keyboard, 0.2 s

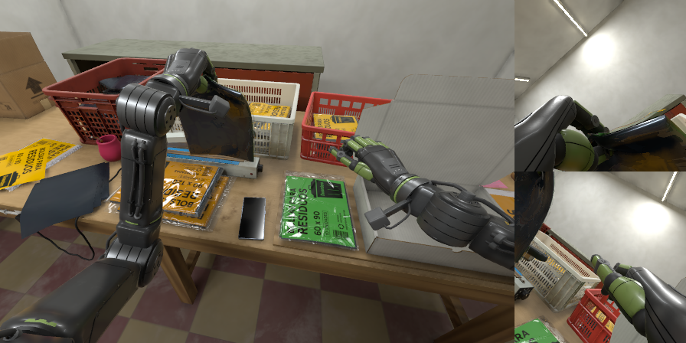R 215 337 404, -18 74 65, -20 -68 71, 0, tips 64 96 80, 23 80 105, 5 84 111, -13 78 106, -31 68 91. L -110 173 524, 14 59 80, -10 81 -58, 0, tips 17 -39 125, 25 -50 125, 7 -48 126, -10 -43 56, -22 -42 51. Base. Head 10 40. Camera 1344, 0 64 76, 100 0 0

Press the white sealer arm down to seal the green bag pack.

R> a1 L> a1 B -4 51 0.0
